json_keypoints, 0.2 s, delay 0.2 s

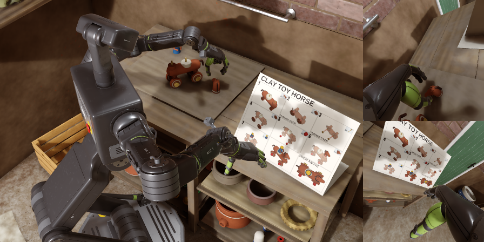R 354 -348 196, 0 0 -100, 100 0 0, 96, tips 15 -12 123, 21 106 124, 4 106 125, -13 107 122, -28 104 102. L 554 220 123, -1 -1 -100, -98 19 1, 44, tips 15 -17 125, 24 -76 125, 6 -76 125, -10 -40 66, -21 -39 59. Base. Camera -204 -1163 1359, 28 66 -70, 91 -41 -3
{"right": {"points": [354.4, -348.4, 316.4, 296.2, -348.1, 196.5, 412.2, -348.2, 196.3], "thumb": [15.0, -12.0, 123.1], "index": [21.1, 105.6, 124.2], "middle": [4.0, 106.3, 125.3], "ring": [-12.5, 106.7, 121.6], "little": [-28.1, 104.4, 102.2]}, "left": {"points": [555.1, 221.8, 242.6, 521.9, 226.2, 122.9, 585.1, 214.0, 122.3], "thumb": [14.8, -16.9, 124.5], "index": [23.9, -76.1, 125.2], "middle": [6.1, -76.4, 125.1], "ring": [-9.8, -40.4, 66.2], "little": [-21.3, -39.4, 59.2]}, "base": [0.0, 0.0, 0.000]}

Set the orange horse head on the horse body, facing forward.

{"right": {"points": [354.4, -347.9, 316.5, 296.3, -347.8, 196.6, 412.3, -347.8, 196.5]}, "left": {"points": [552.6, 216.9, 235.0, 521.6, 223.3, 114.9, 584.4, 210.3, 115.1], "thumb": [14.7, -17.5, 124.5], "index": [23.9, -75.5, 125.2], "middle": [6.1, -76.5, 125.0], "ring": [-9.8, -40.4, 66.3], "little": [-21.1, -39.4, 59.3]}, "base": [0.1, -0.1, 0.000]}
